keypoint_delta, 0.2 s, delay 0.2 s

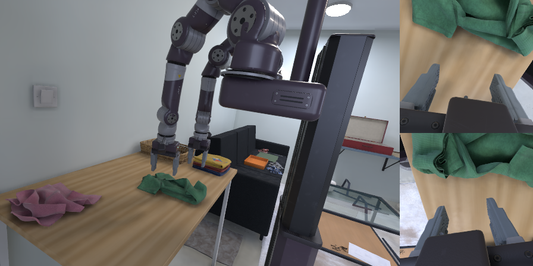R 31 326 894, 0 100 -1, -95 0 32, 60. L -99 313 729, 3 99 14, 98 0 -18, 79. Base. Camera 463, 3 19 98, 99 -14 0

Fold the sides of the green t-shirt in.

R434521503502500513497500490 L444514507484501525497500476 B500500500
